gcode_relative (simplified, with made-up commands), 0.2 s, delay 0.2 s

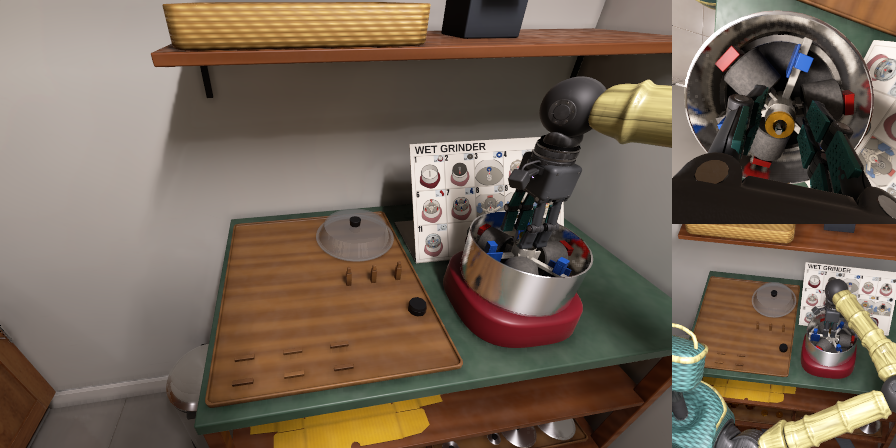R 702 -276 198, 0 0 -100, 96 28 0, 46. Base. Head 8 34. Camera 138 11 566, 82 11 -56, 14 -99 0

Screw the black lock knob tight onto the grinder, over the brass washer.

G91 G1 X-7.9 Y27.7 Z14.3 A0.0 B0.0 C0.0 S54.3
